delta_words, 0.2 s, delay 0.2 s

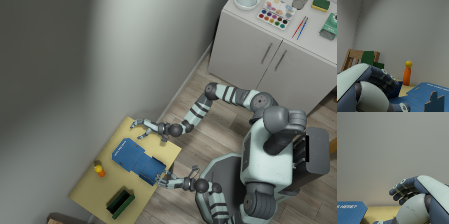R -141 1640 592, -83 41 -38, -54 -44 72, 51, tips 13 8 105, 17 72 105, 3 71 105, -11 72 102. L -13 1638 380, -73 28 62, 68 44 59, 30, tips 13 -18 105, 18 -60 105, 4 -61 105, -10 -61 102. Base. Camera 1681, 1 92 39, 100 -1 0

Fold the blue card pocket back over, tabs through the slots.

R left 21 down 13 near 9 tipnear 1 cw 1 open 1t500500500i500501500m500500500r500500500 L left 28 down 22 away 24 tipaway 1 ccw 1 tipleft 1 open 1t500500500i500500500m500500500 B500500500
